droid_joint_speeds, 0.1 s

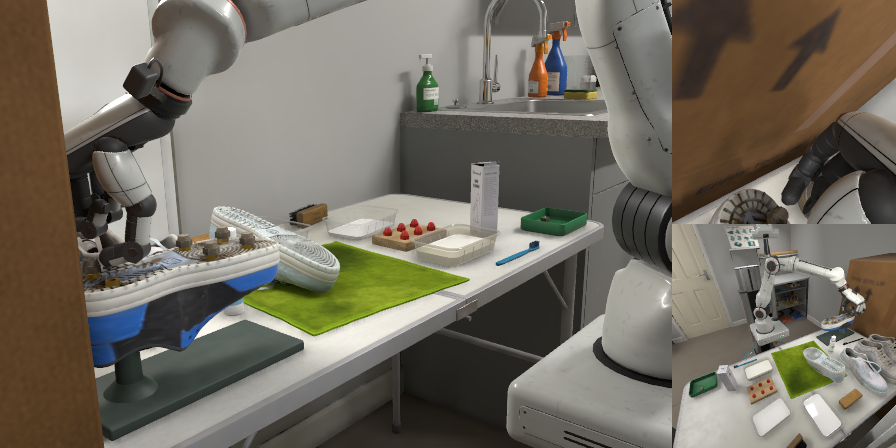R joints -53 17 90 -32 44 22, 498 526 858, 2 2 -100, 85 52 2, 8, tips 24 45 155, 25 88 156, 9 61 105, -14 57 93, -30 55 85. Torso joints 282. Base. Camera -164 844 1072, 66 -71 -24, -73 -68 -3

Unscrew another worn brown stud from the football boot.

[-0.18, 0.09, -0.07, -0.79, 0.50, 1.16, 0.94, 0.000, 0.000, 0.000, 0.000, 0.000, 0.000, 0.000, 0.000, 0.000, 0.000, 0.000, 0.000, 0.000, 0.000, 0.000, 0.000, 0.000, 0.000, 0.00]
